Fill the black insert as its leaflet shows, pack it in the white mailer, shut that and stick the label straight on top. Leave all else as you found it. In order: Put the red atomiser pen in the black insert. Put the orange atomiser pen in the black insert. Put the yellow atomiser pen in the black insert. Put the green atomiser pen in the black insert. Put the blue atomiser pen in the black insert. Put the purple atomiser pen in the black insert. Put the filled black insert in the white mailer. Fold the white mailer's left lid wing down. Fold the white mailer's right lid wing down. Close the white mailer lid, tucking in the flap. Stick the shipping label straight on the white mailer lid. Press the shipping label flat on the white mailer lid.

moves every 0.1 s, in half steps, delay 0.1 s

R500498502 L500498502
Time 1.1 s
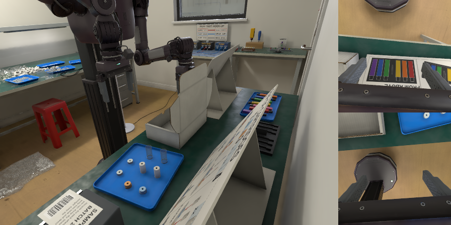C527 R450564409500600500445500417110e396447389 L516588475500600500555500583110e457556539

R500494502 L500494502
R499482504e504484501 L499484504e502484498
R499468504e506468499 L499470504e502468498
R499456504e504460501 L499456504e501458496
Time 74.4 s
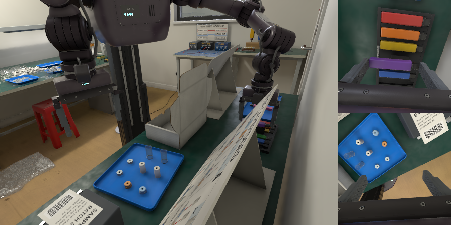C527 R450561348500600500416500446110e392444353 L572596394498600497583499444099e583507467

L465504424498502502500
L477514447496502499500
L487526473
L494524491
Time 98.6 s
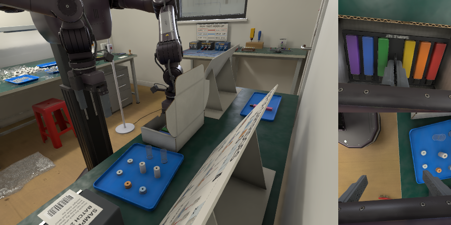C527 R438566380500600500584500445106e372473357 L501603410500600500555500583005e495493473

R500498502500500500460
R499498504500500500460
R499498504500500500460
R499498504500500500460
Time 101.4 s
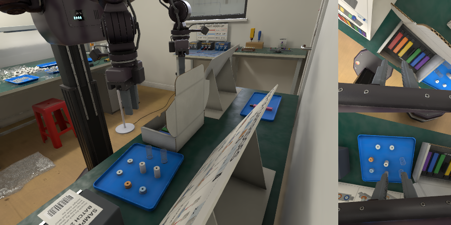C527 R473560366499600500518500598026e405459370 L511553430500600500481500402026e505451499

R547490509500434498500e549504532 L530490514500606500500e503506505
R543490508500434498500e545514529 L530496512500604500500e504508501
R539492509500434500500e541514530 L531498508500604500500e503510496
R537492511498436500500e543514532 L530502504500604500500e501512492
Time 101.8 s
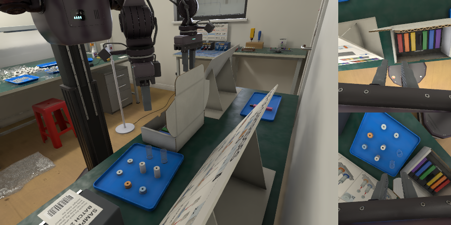C527 R483558368500600501467499594026e414460376 L518551433500600500416500446026e506452501

R536492513498436500500e540514534 L531504500500604500500e501514486
R534492513500442498500e538514534 L540508491500602500500e501520474
R530494512500450498500e536516533 L548514483500596500500e499528463
R525494509500458500500e531516530 L543514478498580500500e496530458
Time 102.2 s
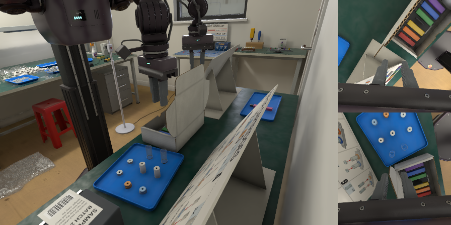C527 R492556370500600500428500570026e421462382 L527553431499600500402499521026e506456497

R517496507500470500500e525512527 L530512479498558498500e496528465
R505496505500484500500 L514506490500532498500e497520475
L500500498
hold
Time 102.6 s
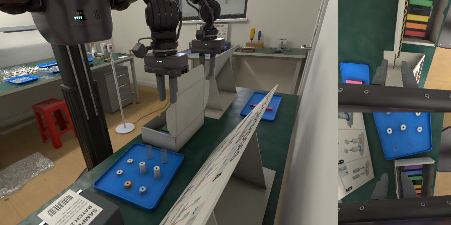C527 R496556371500600500416500554026e424462385 L534556428500600500417500555026e506459494

R496498501
hold
hold
hold
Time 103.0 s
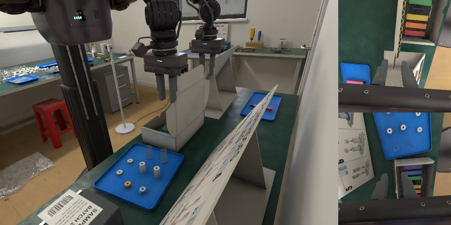C527 R496556371500600500416500555026e424462385 L533555428500600500416500555026e506459493

R494500499 L496498501
R492500499 L494498501
R492500500
hold
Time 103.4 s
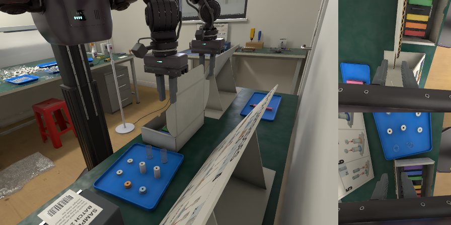C527 R495556371500600500416500555026e423462385 L533555428500600500416500555026e506459494

hold
R496512499 L498508502500502500500
R496526499 L498518502
R498530500 L498522500
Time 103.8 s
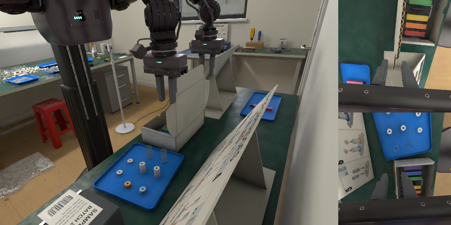C527 R495558371500600500416500555026e424464385 L533557428500600500417500555026e506460493

R498528502 L496520501
R496528501e508532501 L496518501
R494524501e508536501 L498516502
R494514501e507520503 L498510502
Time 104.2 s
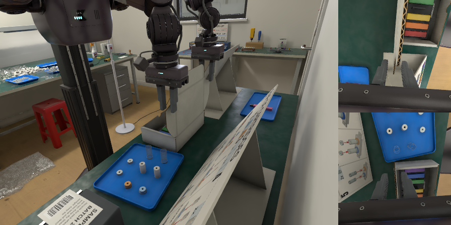C527 R495565371500600500416500555026e425470384 L533562428500600500417500556026e506463492

Re505510505 L496502501
hold
R496498501
hold
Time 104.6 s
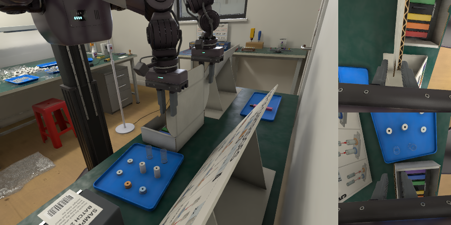C527 R495566371500600500416500555026e425470385 L533563428500600500417500556026e506463492

hold
R496498501500502498474 L498498502500500500474
hold
hold
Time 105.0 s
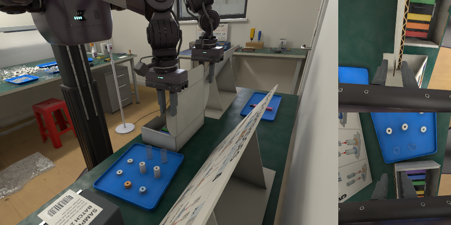C527 R495566371500600500417500555026e424470384 L533563428500600500417500556026e506463492

hold
hold
hold
hold
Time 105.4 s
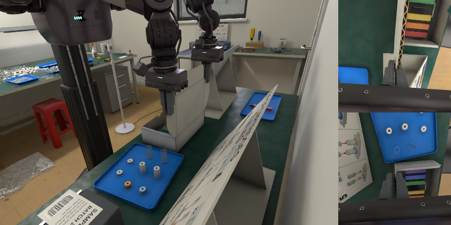C527 R495566371501600500417500555002e424470384 L533563428500600500417500556002e506463492

hold
R494500501498502500500 L496498501498496500500
R488500508498520498500 L491498504496480497500
R479500512497540495500 L484500507495462495500
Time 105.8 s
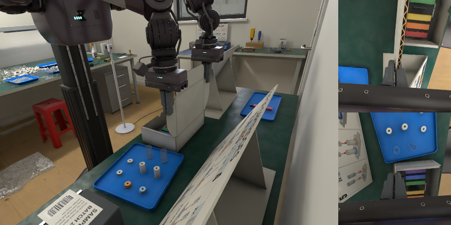C527 R495566371501600500418501557002e423469382 L533563428500600500415501553002e507463494

R476502520497552493500 L478500510493448495500
R473502523498560491500 L476500510493438497500
R477502526500566492500 L476500508492434499500
R481504527501566492500 L477502506492434499500
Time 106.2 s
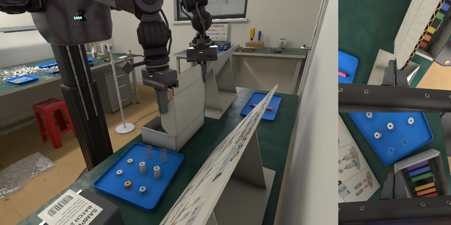C527 R490566375507600496449507586002e415470375 L529563430505600496401506513002e510466501

R485504526503566494500 L479502502492434499500
R489504526505566495500 L480500500492434500500
R493504527505564493500 L482500499492434500500
R495504528505564493500 L482500499491434502500
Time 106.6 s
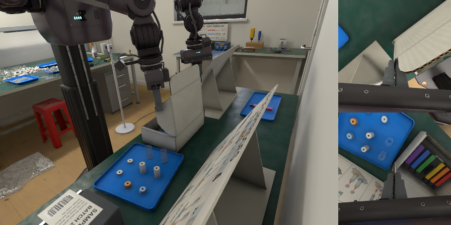C527 R488567380510599494498507600002e412474372 L525563430509599494407506463002e511469504

R497504528505566493500 L480502496489436502500
R499504528506564491500 L480502496490438500500e502510502
R495506526503552486500 L480504500487446495500
R490510522499538484500 L479506504485460491500
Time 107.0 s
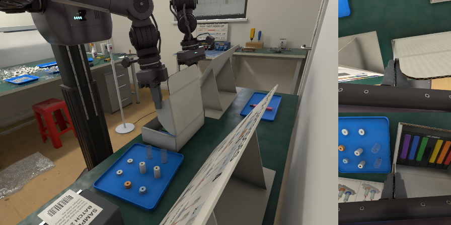C527 R488568386514599491545502589002e410479370 L521564429513599491435502424002e512472506

R491506515500520490500 L485504505491480494500
R495502507502506498500 L491500502498494500500
hold
hold
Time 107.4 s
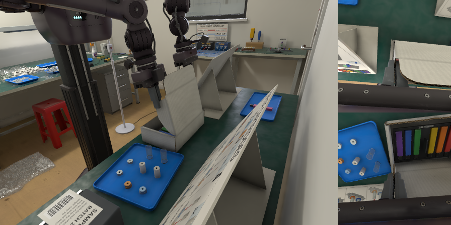C527 R487569388519597487557500582002e409480369 L519565430518598488446500416002e512473508

R489512506492500488500 L488508508492500488500
R479522512482500474500 L477516516482500474500
R473530515478498467500 L468524520478500465500
R472536517476498465500 L465530522476500463500
